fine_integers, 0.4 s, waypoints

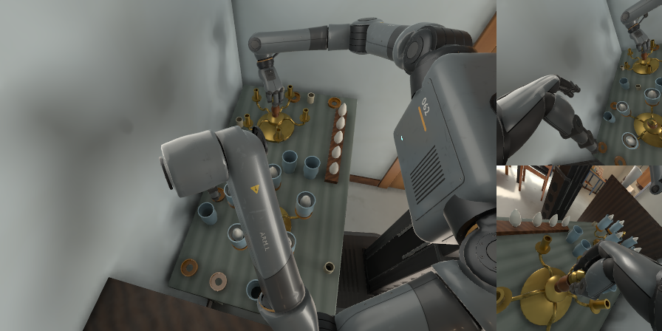R 425 -486 180, 1 -1 -100, -38 93 -1, 21, tips 16 26 124, 25 65 125, 6 62 125, -13 40 66. L 559 48 524, 0 -1 -100, -62 78 -1, 96, tips 17 13 122, 29 -106 123, 6 -107 125, -13 -40 67. Base. Camera 394 319 1018, 12 -51 -86, -99 -9 -8
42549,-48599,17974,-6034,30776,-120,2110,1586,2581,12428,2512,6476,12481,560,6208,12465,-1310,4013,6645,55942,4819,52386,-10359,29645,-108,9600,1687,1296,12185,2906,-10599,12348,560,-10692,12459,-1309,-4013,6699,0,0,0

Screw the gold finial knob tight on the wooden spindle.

42450,-48756,17915,5454,30875,-183,324,1854,4693,11802,2415,5509,12168,560,5535,12133,-1315,4018,6126,55894,4795,52419,-10215,29640,-113,9600,1691,1265,12196,2906,-10600,12348,560,-10692,12459,-1290,-4015,6689,-1,-1,-2
